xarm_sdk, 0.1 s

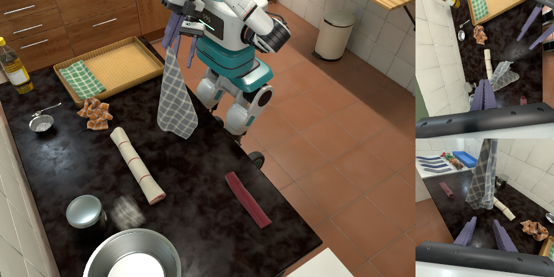R 342 78 1024, 62 44 -65, 61 -79 4, 50. L 462 176 1220, 50 -6 -87, -86 11 -50, 2. Base. Camera 974 1015 1897, -41 -50 -77, -77 63 0
right.set_servo_cartesian([342.5, 78.1, 1023.7, 176.2, -49.4, 40.6])
right.set_gripper_position(330)
left.set_servo_cartesian([461.7, 175.7, 1219.7, -150.0, 0.1, -97.5])
left.set_gripper_position(16)
base.move(0.0, 0.0, 0.0)

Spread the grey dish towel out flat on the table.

right.set_servo_cartesian([348.9, 84.5, 1023.7, 176.2, -49.4, 40.1])
left.set_servo_cartesian([461.7, 175.7, 1219.8, -150.0, 0.1, -97.5])
left.set_gripper_position(0)
